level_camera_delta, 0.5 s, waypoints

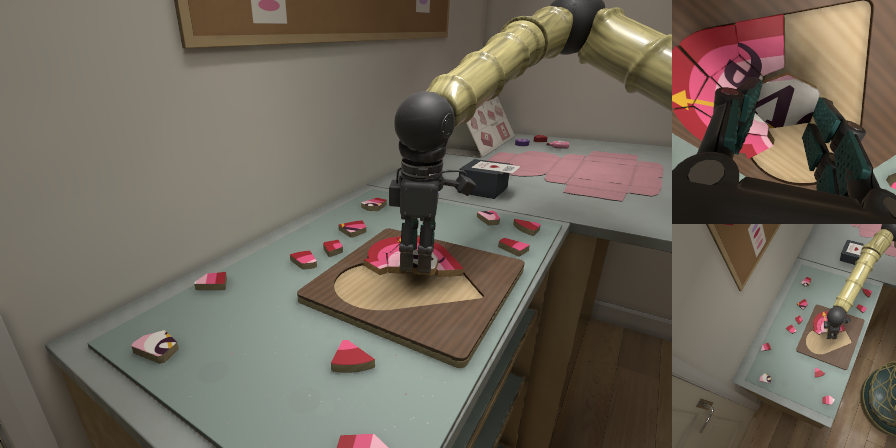R 129 341 644, 1 99 10, -27 10 -96, 55. Camera 417, -2 40 92, 100 4 0

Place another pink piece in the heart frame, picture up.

R500505499500498500490
